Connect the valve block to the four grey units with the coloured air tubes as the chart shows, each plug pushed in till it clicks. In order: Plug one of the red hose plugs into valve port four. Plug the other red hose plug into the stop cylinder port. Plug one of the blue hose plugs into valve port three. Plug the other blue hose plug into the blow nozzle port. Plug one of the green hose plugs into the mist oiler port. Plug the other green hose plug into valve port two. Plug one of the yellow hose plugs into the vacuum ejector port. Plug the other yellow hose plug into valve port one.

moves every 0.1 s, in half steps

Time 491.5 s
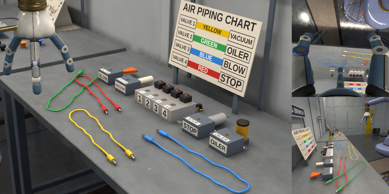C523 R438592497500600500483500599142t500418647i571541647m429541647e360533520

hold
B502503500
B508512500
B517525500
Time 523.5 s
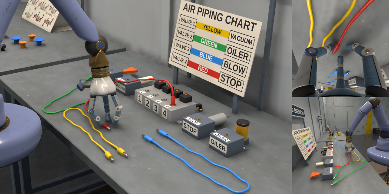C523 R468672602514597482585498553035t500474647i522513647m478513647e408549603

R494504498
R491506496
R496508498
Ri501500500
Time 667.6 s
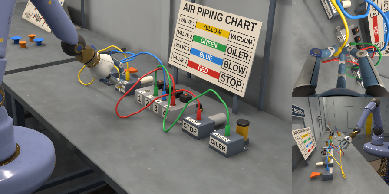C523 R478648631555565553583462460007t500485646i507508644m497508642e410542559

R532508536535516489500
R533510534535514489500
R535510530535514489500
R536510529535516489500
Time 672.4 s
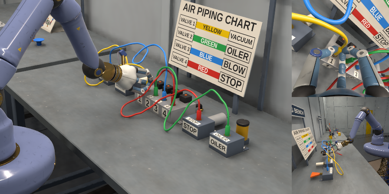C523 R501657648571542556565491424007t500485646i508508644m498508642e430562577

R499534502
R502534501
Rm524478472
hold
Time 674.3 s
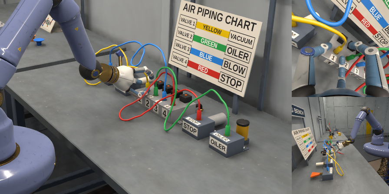C523 R498657646571542556565491425048t500467647i529516647m478518645e429561577

R457472468498500506500t500501500m480504502
R450456459493500510500m486500501
R446442455491500511500m501496500
R445436456490502513500m510495500
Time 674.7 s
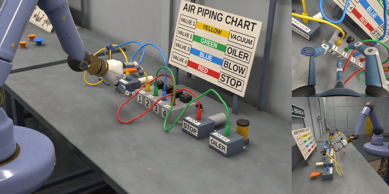C523 R488649638568548555566492425058t500468647i528517647m459520647e420550568

R447434457489502515500m512496500
R448434458487500516500m509497500
R450436459487500514500
R457442464490500513500
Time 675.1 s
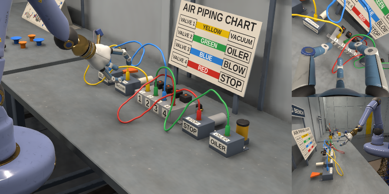C523 R477635629563559550566492426049t500468647i528517647m471516647e407539551

R473464477
hold
hold
hold
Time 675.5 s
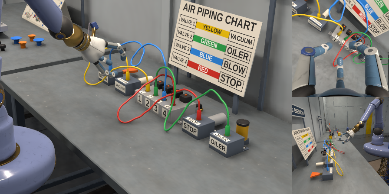C523 R473631626561562549567493426049t500468647i528517647m472516647e403536545

hold
hold
hold
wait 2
R500500500499500502500
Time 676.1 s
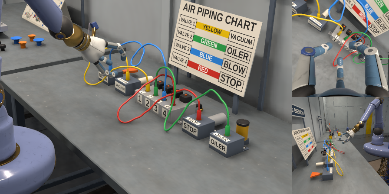C523 R473631626561562549567492426049t500468647i528517647m472516647e403536545

hold
hold
hold
hold
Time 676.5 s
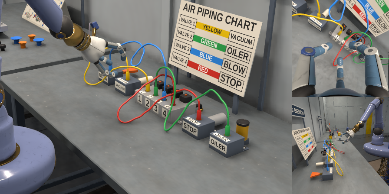C523 R473631626561563548567493426049t500468647i528517647m472516647e403536545

hold
hold
hold
hold
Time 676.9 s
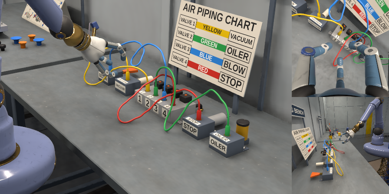C523 R473631626561563548567493426049t500468647i528517647m472516647e403536545

done
